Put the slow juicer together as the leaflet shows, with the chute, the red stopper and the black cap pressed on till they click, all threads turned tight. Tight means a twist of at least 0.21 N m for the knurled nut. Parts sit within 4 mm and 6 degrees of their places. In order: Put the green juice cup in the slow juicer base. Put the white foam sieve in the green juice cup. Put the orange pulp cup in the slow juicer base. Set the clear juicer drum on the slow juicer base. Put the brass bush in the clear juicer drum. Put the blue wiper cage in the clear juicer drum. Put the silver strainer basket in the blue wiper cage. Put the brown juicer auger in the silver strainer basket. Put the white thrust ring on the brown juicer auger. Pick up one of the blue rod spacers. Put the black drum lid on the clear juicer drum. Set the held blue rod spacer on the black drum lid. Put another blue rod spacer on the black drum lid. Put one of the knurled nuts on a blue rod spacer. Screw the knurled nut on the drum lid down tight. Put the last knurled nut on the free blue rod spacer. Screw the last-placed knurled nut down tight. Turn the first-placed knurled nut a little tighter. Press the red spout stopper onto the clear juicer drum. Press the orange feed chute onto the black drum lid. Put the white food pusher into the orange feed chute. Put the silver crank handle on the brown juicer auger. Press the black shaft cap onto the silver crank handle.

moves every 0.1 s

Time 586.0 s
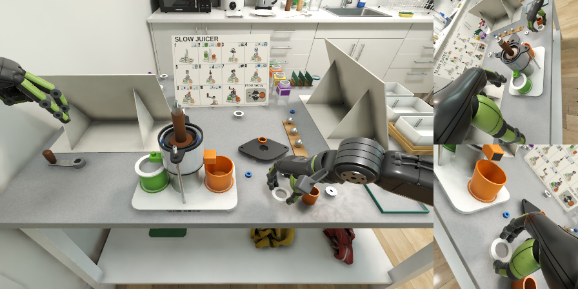C541 R543612334496600497448501586039t515519624i524572626m507573625r490541558l479541552e624565276 L422552321499600500418499443096t515510624i524396625m506396625r490460566l478461559e372550260 E500541

R499445500e500479505
R496445501e495480510
R489447502500501500500e491480516
R481450504500502500500
R473455507500502499500
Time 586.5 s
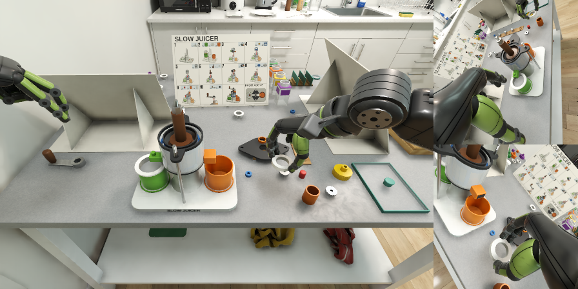C541 R539586336496600497450501587039t515519624i524572626m507573625r490542558l478541552e620553283 L422552321499600500418499443096t515510624i524396625m506396625r490460566l478461559e372550260 E500541

R466458509500502500500
R463461509500503500500
R462462509500503500500
R462463510501503500500
R461464510501503500500
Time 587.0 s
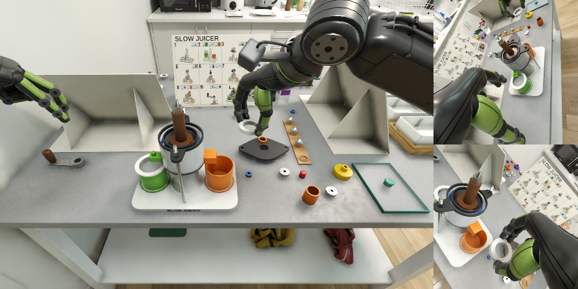C541 R519565342496600497454501589039t515519624i524572626m507573625r490542558l478541552e601541299 L422552321499600500418499443096t515510624i524396625m506396625r490460566l478461559e372550260 E500541

R460466510501504500500e457472519
R459469510500504500500e456473515
R456477511500504500500e454479513
R453487512501504500500e450485512
R451496513501504500500e450491510
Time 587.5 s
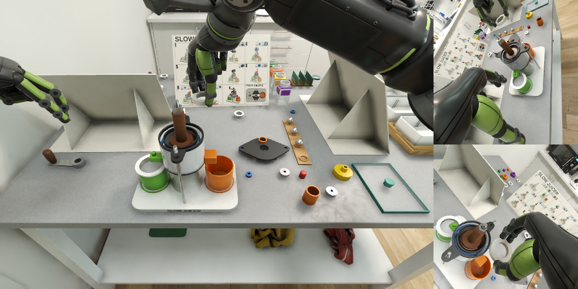C541 R492551349497600497462501592039t515519624i524572626m507573625r490542558l478541552e576529308 L422552321499600500418499443096t515510624i524396625m506396625r490460566l478461559e372550260 E500541

R455504512501503501500e455496507
R469512508501502501500
R485515504
R496510501
hold
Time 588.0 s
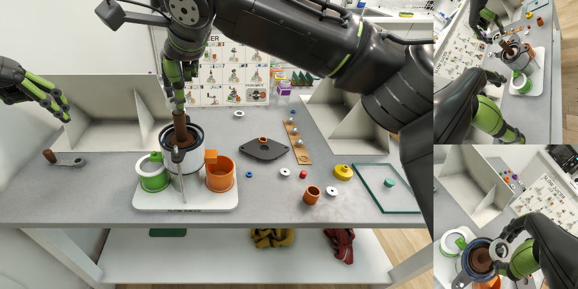C541 R480557352497600498464501593039t515519624i524572626m507573625r490542558l478541552e562530310 L422552321499600500418499443096t515510624i524396625m506396625r490460566l478461559e373550260 E500541

hold
hold
hold
R501500499500501500500
R501501499
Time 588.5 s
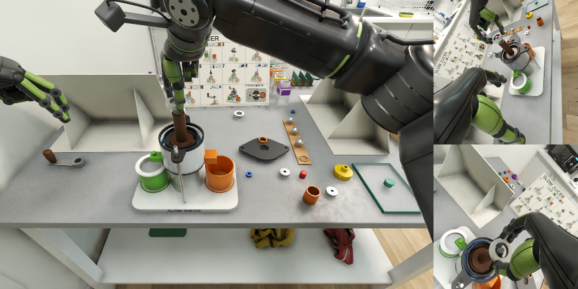C541 R480557353496600498465500594039t515519624i524572626m507573625r490542558l478541552e562530310 L422552321499600500418499443096t515510624i524396625m506396625r490460566l478461559e372550260 E500541

R501504499501500500500
R501508499
R502511499
R502510499500500501500
R501508499
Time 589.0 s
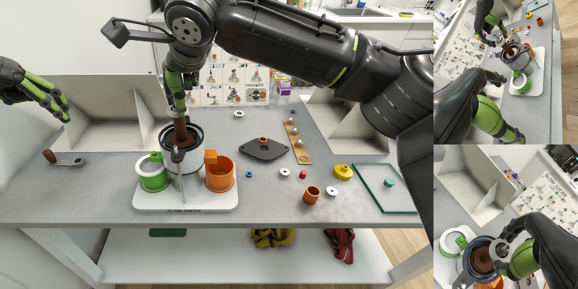C541 R480562353496600499465500594039t515519624i524572626m507573625r490542558l478541552e563532311 L422552321499600500418499443096t515510624i524396625m506396625r490460566l478461559e372550260 E500541

R501506499
R501505499
R501503499
hold
hold
hold
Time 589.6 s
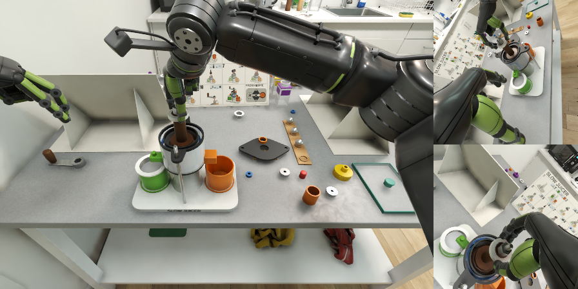C541 R480564353496600499465500594039t515519624i524572626m507573625r490542558l478541552e564534311 L422552321499600500418499443096t515510624i524396625m506396625r490460566l478461559e372550260 E500541

R502510499
R502521499500500499500
R501525499
R501522499
R501516498
